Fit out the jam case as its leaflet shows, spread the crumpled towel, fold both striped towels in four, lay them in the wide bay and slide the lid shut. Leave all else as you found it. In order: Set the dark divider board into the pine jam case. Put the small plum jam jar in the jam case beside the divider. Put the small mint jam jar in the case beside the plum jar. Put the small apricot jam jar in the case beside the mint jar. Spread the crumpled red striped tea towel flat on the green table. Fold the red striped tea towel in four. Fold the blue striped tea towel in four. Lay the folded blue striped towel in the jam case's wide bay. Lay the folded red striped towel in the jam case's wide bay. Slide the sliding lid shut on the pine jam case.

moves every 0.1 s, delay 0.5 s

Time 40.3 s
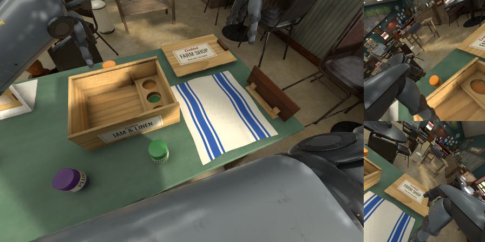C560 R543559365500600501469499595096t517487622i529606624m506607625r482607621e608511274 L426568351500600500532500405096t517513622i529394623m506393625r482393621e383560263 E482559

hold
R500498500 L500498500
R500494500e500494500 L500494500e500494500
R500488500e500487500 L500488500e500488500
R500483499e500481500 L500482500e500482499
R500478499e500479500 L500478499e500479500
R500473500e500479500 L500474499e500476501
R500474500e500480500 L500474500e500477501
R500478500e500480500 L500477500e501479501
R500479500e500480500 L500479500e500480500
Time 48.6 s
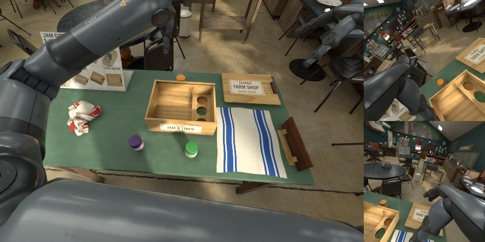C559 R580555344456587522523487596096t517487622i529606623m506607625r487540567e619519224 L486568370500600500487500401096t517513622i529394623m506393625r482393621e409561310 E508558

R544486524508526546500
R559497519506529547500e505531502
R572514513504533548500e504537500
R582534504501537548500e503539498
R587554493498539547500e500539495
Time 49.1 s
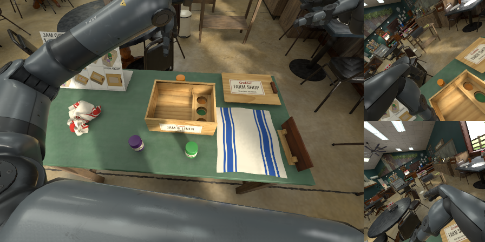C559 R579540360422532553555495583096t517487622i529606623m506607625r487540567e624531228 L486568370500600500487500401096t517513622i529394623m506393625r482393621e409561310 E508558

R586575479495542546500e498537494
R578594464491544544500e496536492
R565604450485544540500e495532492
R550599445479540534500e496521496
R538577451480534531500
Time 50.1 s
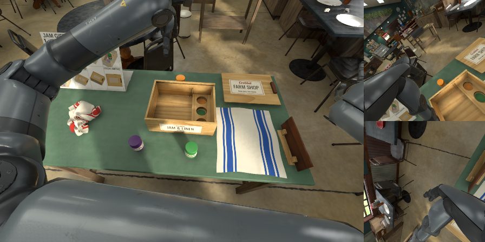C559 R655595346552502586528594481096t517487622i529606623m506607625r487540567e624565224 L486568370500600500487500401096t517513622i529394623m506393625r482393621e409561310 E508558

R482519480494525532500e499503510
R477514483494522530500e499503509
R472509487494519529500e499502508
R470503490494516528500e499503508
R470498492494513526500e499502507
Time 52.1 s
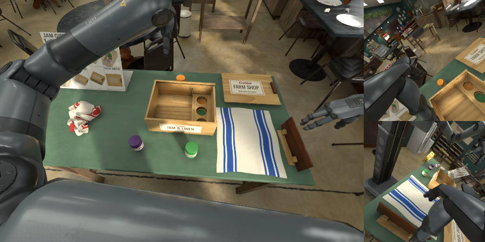C559 R628616316500600500400500505096t517487622i529606623m506607625r487540567e623570237 L486568370500600500487500401096t517513622i529394623m506393625r482393621e409561310 E508558

R499527500t500511501i499488500m500488500e497509503 L452523484500514500500
R498524499t500512500i499489500m500488500 L444528481499517499500
R499520499500500500500t500512500i499488500m500488500 L442529479499518499500
R500512499t500512500i499488500m500488500 L441530478500519500500e460497434
Rt500512500i499489500m500488500 L441530479500518501500e470497437
Rt500511500i499488500m500488500 L442531479499518501500e480504443
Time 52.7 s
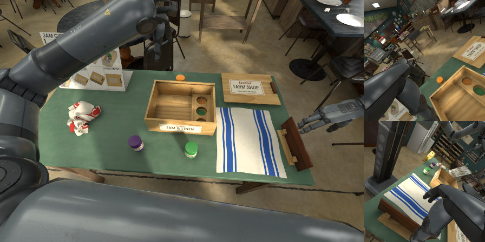C559 R628624316500600500400500505086t517495624i528597625m506598625r487540567e622572237 L478573367500600500477500403096t517513622i529394623m506393625r482393621e399563303 E508558

Rt500509500i500495500m500495500 L443530480499517500500
Rt500503500i499495500m500495500 L451526483499515500500
Rt500502500m500497500 L461520487499512501500
Rt500499500i500499500m500499500 L474514491499508501500
Rt500508499i500495499m500496499r500501498 L485509495499505501500
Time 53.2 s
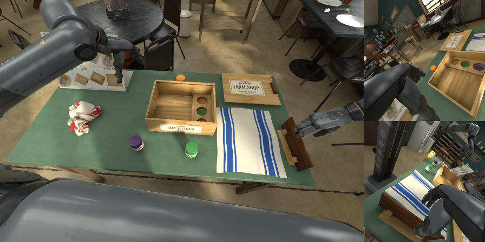C559 R628633316500600500400500505051t517512624i527580625m506580625r487540567e621576238 L448588356500600501446501416096t517513622i529394623m506393625r482393621e377563270 E508558

Rt500502500i500499500m500499500r500501500 L493504497
Rt500506499i500497499m500497499r500500499
Rt500499500i500502500m500501500r500500501 L500501500500500500500
hold
L500500500
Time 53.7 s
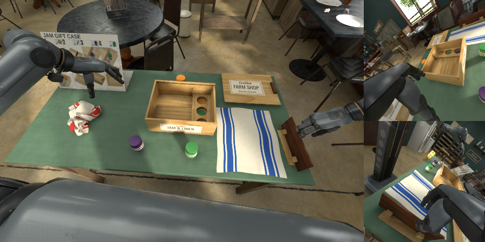C559 R628633316500600500400500505036t517520624i526572625m506572625r487540567e621576238 L425600348501600501427501432096t517513622i529394623m506393625r482393621e374569252 E508558

R500502500
R499511501
R498520501
R499524500
R500524500
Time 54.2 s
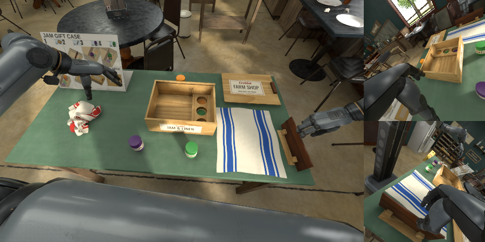C559 R628633316500600500400500505030t517524623i526571624m506571624r487540567e621576238 L423601347500600500426500433096t517513622i529394623m506393625r482393621e374570251 E508558

R499522500
R500518500
R500511500
hold
hold
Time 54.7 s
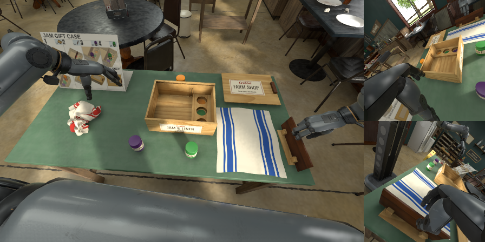C559 R628640316500600500400500505032t517523623i526571624m506571624r487541567e620579239 L423601347500600500426500433096t517513622i529394623m506393625r482393621e374570251 E508558

hold
hold
Rt500502500i500498500m500498500
Rt500504500i500496500m500496500
Rt500504500
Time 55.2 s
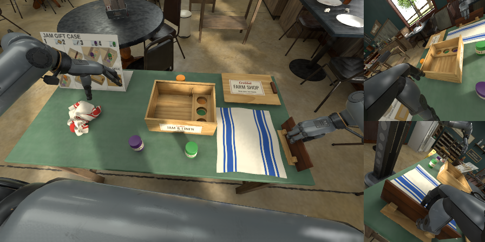C559 R628648316500600500400500505032t517523623i526571624m506571624r487541567e618582241 L423601347500600500426500433096t517513622i529394623m506393625r482393621e374570251 E508558

Rt500504500i500496500m500496500
Rt500503500i500496500m500496500
Rt500503500i500496500m500496500
Rt500503500i500496500m500496500
Rt500503500i500496500m500496500
Rt500503500i500496500m500496500
Rt500504500i500496500m500496500
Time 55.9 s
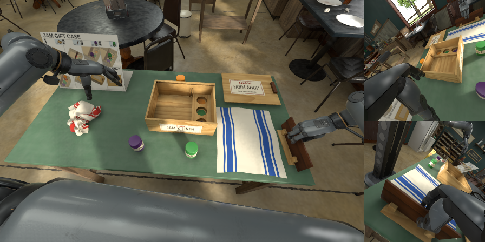C559 R628648316500600500400500505024t517527623i525567624m506567624r487541567e618582241 L423601347500600500426500433096t517513622i529394623m506393625r482393621e374570251 E508558

Ri500496500m500496500
Rt499504500i500496500m500496500
Rt499504500i500496500m500496500
Rt500504500i500496500m500496500
Rt501500500i500495500m500495500
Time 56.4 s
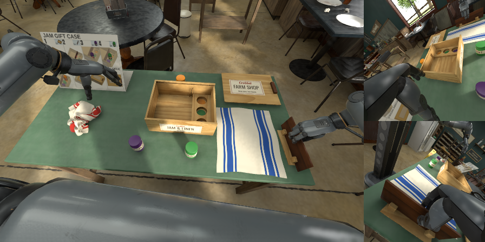C559 R628648316500600500400500505013t517531623i525561624m506561624r487541567e618582241 L423601347500600500426500433096t517513622i529394623m506393625r482393621e374570251 E508558

Rt500501500i500499500m500499500
Rt501514495i500495497m500495497r500500498
Rt503527489i499490495m500491494r500500497
Rt505534484i499485493m500486492
Rt505531485m500486492r500500497
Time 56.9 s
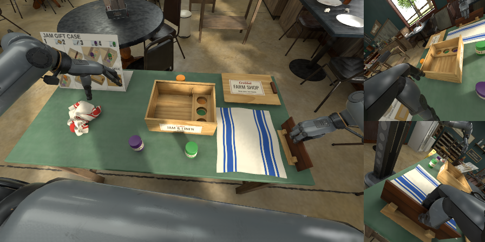C559 R628648316500600500400500505004t517535624i524556625m506556625r487541567e618582241 L423601347500600500426500433096t517513622i529394623m506393625r482393621e374570251 E508558

Ri499484493m500485492r500500497
hold
Rr500500497
R500498500
R500489500
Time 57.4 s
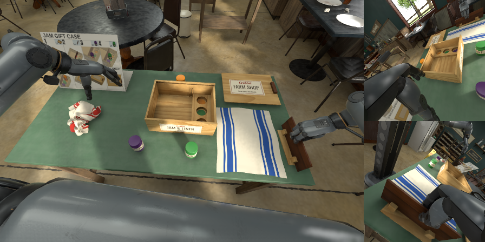C559 R628648316500600500400500505000t516538623i524555624m506554624r487541564e618582241 L423601347500600500426500433096t517513622i529394623m506393625r482393621e374570251 E508558

R500479500r500501497
R500472500
R496469502
R480471508500501500500
R461476516500502500500r500501499e502495498
